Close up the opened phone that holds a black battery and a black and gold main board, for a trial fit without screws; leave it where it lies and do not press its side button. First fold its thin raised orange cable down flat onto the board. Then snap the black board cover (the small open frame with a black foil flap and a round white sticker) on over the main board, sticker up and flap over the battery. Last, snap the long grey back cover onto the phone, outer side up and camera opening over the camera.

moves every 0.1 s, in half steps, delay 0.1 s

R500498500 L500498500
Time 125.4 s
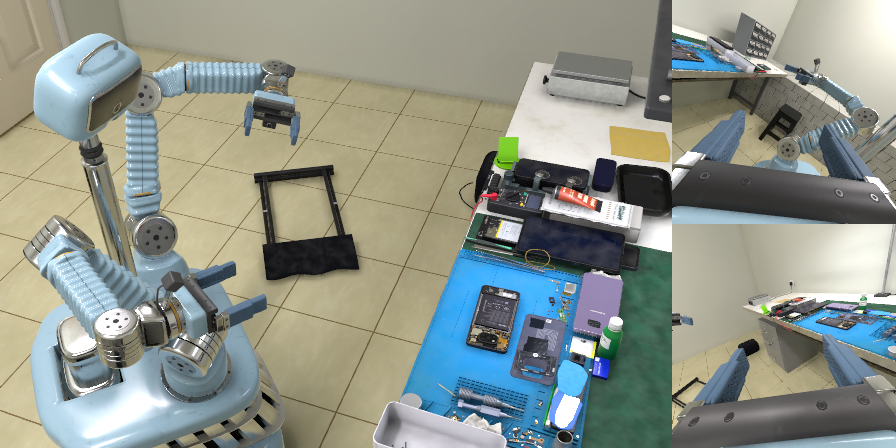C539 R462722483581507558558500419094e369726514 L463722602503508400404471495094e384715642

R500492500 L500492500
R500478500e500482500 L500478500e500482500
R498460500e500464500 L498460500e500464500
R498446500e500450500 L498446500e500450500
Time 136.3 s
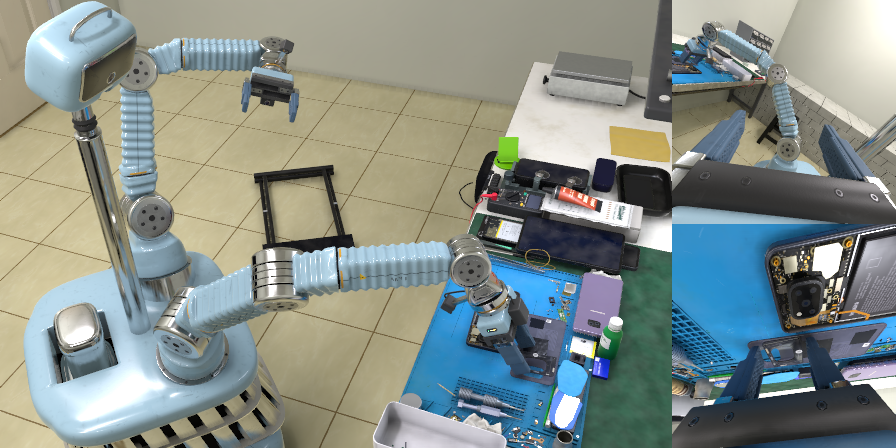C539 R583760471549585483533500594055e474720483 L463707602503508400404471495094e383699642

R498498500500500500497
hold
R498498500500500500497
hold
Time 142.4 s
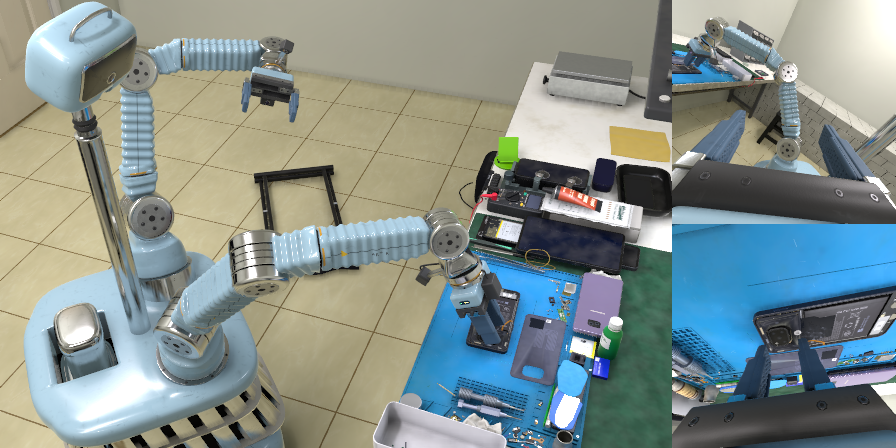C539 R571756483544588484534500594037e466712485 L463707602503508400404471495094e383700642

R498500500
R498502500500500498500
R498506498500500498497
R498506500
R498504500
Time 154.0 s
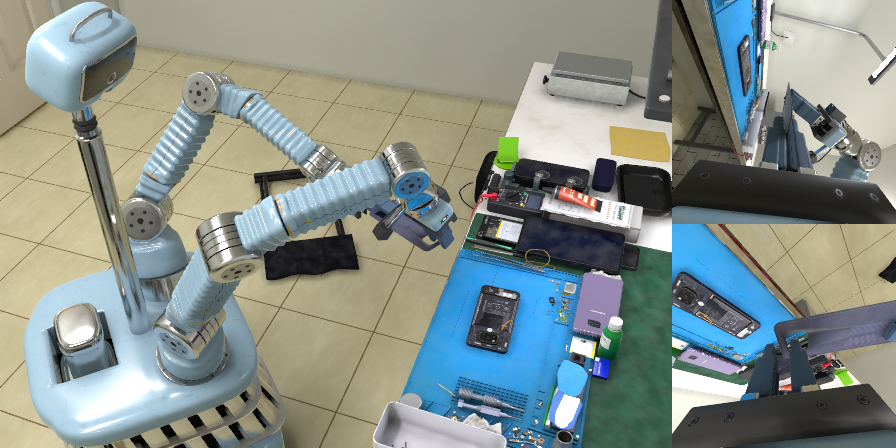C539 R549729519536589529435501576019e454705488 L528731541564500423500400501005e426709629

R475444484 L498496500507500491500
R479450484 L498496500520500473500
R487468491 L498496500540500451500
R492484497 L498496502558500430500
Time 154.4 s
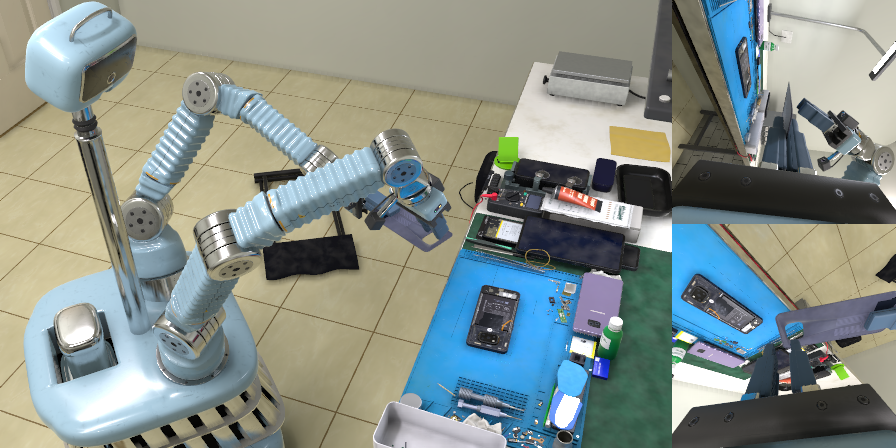C539 R545721516536588529436501576019e453704489 L528731541564499423494400496005e426709628

L498496502569498417500
L498496502575498410500
L498498500577498408500
L498498502575500410500
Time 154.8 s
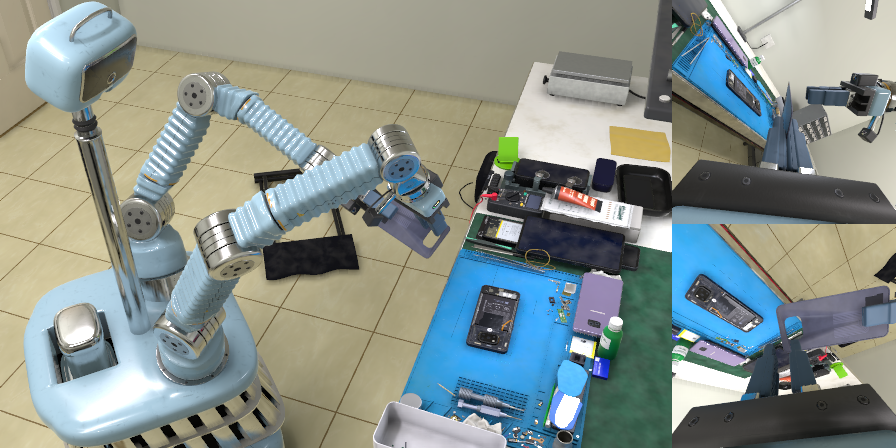C539 R545719516536589529435501576019e453704489 L528731541564499423448426457005e424707624

L498496502575500408500
L498496502575500408500
R498496500 L498496500575498410500
L498496500575498410500
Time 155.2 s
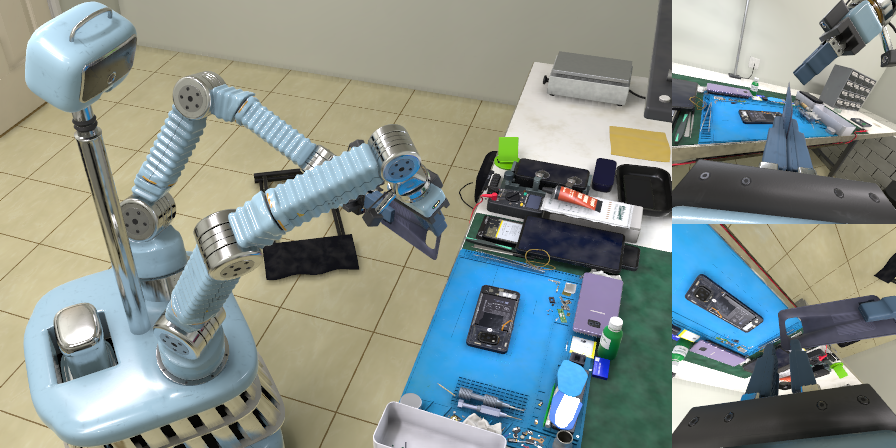C539 R545719516536589529435501576019e453704489 L528731541564499423423496436005e423705619

L498496500575498410500
L498496502575500410500
L498498502575500410500
L498496502577500408500e492494471
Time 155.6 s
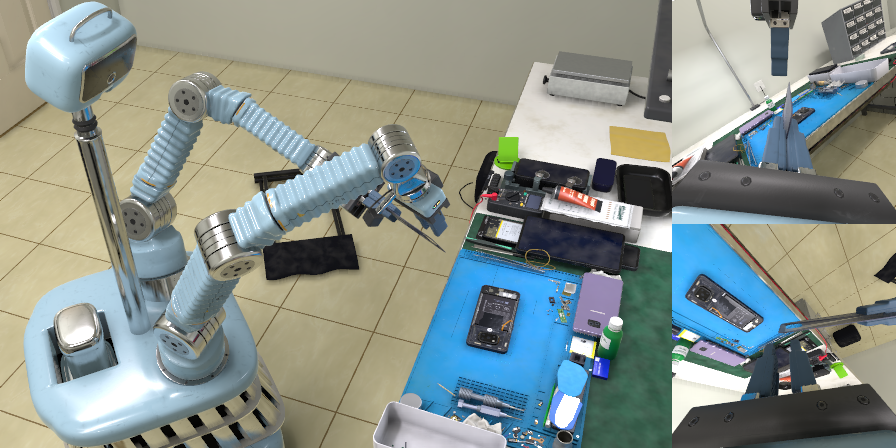C539 R545719516536589529435501576019e453704489 L528731541564499424443567452005e421704615

L498498500569498417500
L496496500555498434500
L498498500536500457500
L498496502518500479500
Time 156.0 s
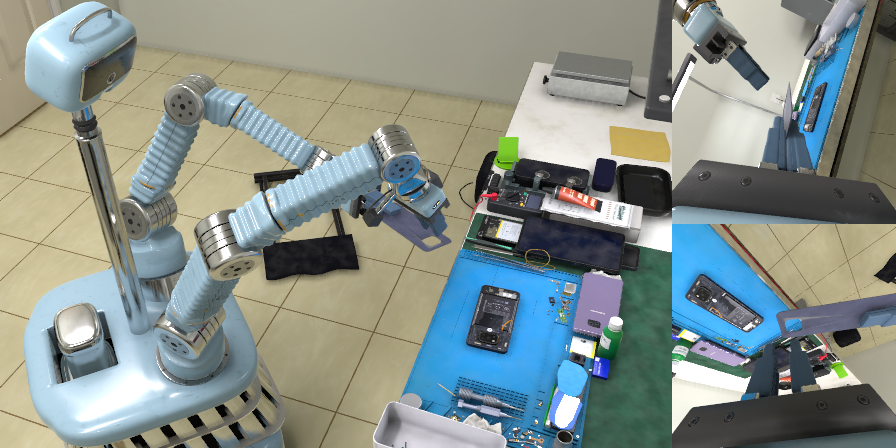C539 R545719516536589529435501576019e453704489 L528731541565499424490599491005e420703611

hold
L498496502500500498500
hold
hold
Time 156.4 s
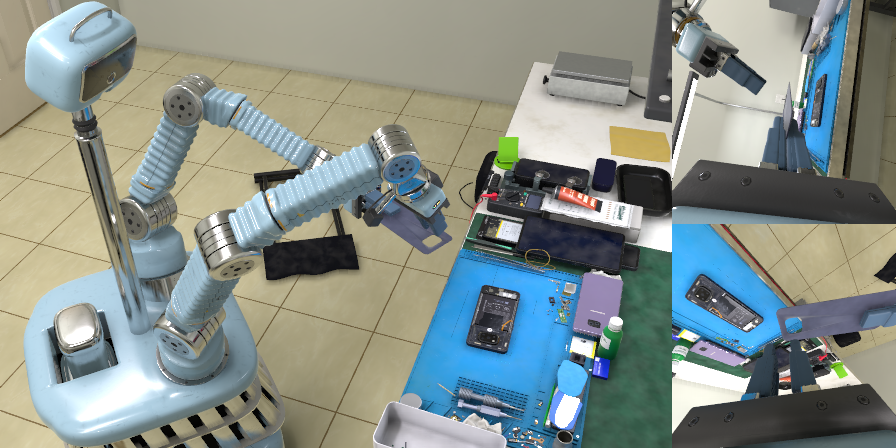C539 R545719516536589529435501576019e453704489 L528731541564499424500600499005e419702610

R500506504502500500500
R504518506
R511534511
R513542515502500502500
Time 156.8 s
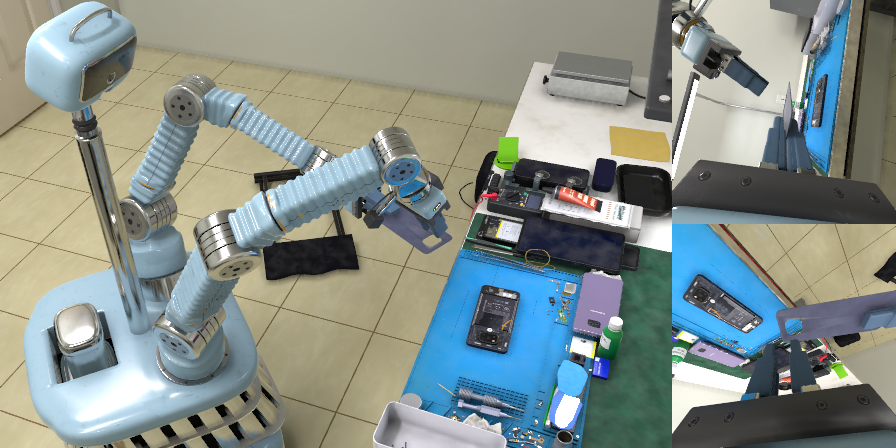C539 R545721516536588530436500576019e453704489 L528731541564499423500600499005e420703610

R513540515
R511532511502502502500e511508491
R507520509e509508491
R504512506
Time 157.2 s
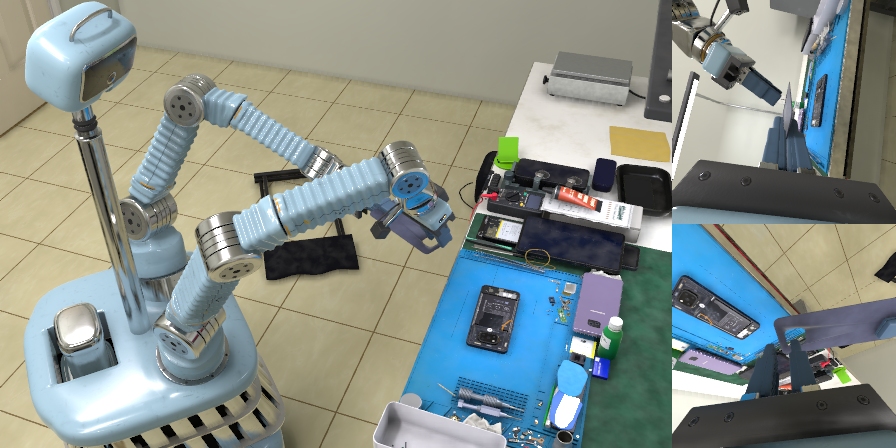C539 R548729519535589531436499577019e454705488 L528731541564499423500600499005e420703610

R502504504
R500502502
hold
hold
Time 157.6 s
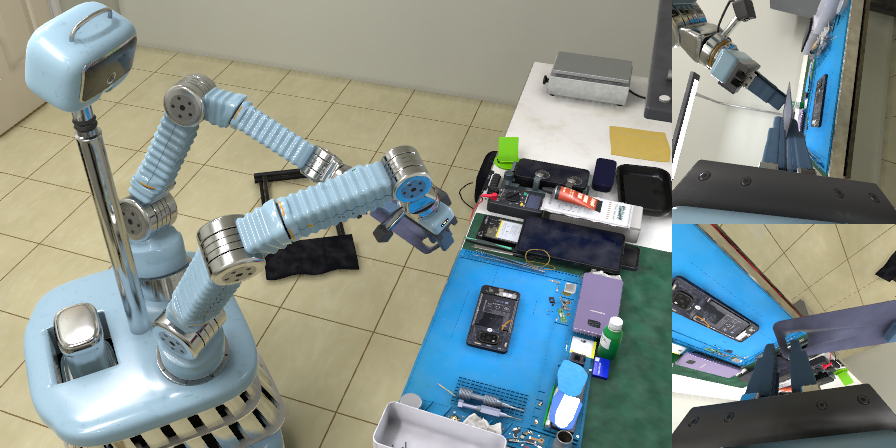C539 R549731519535589531436498577019e454705487 L528731541564499423500600499005e420703610

hold
R498496502500500500495
hold
R498496502500500500495
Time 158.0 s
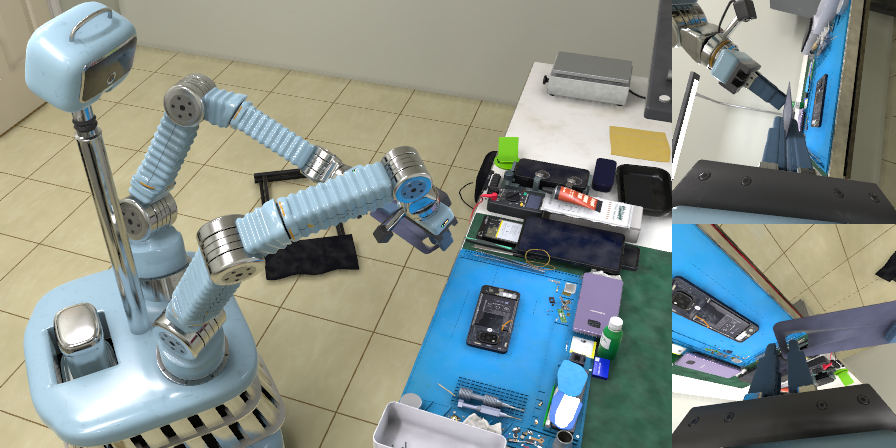C539 R549731519535589531436498577014e454705487 L528731541564499423500600499005e420703610

hold
R496496500500500498497
hold
hold
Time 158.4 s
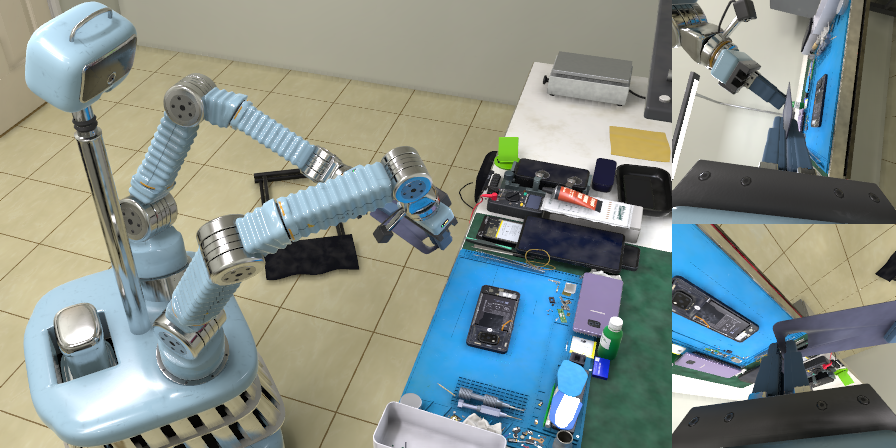C539 R549731519535588531436498577009e454705487 L528731541564499423500600499005e420703610

R498496502
hold
hold
L498496500500500500521
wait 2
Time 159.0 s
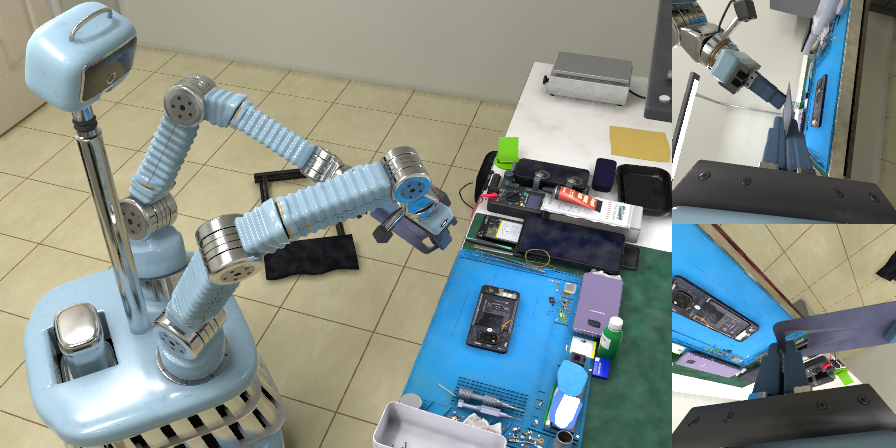C539 R549731520535588531436499577009e454705487 L528731541564499423500600499012e420703610

hold
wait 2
L494498506
L487498513
L474496528
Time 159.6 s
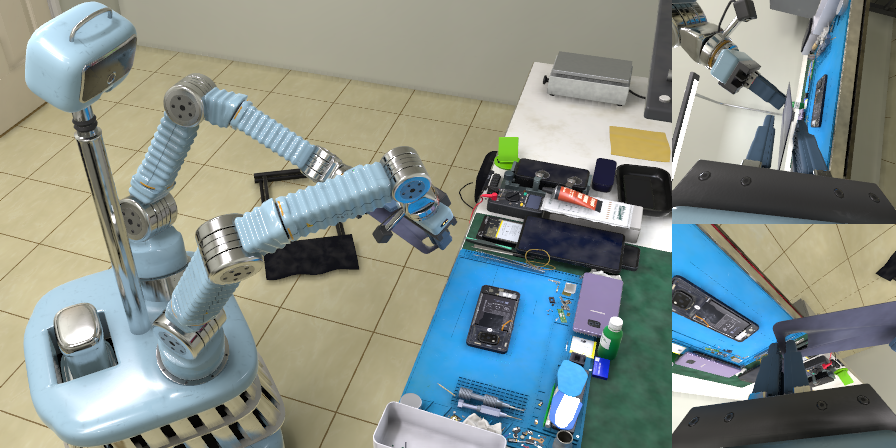C539 R549731520535588531436499577009e454705487 L528731541564499423500600499026e420703610

L463496543
R500498494500504500500 L452496554
R507504483500512500500 L443496556
R515510463500526500500 L437496555
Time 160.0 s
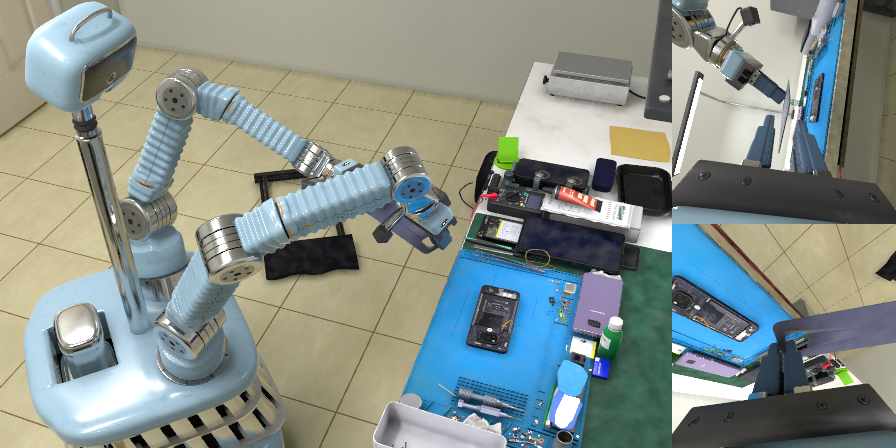C539 R549731519535588531437498577009e454705487 L522731548564499423500600499026e414700615

R524518446498542500500 L434498553
R532522430498554500500 L434498553
R536526423498560500500 L434498551
R534526418498562498500 L442498544
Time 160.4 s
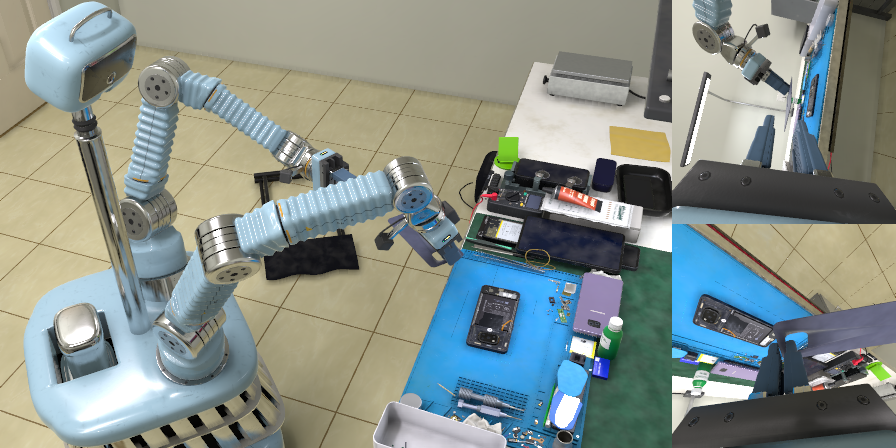C539 R554735510541589521457499590009e453705487 L510731558564499423500600499026e403697623

R535528416498562498500 L453498532
R532526418498560498500 L470496520
R534528418498560500500
R532526422498558500500
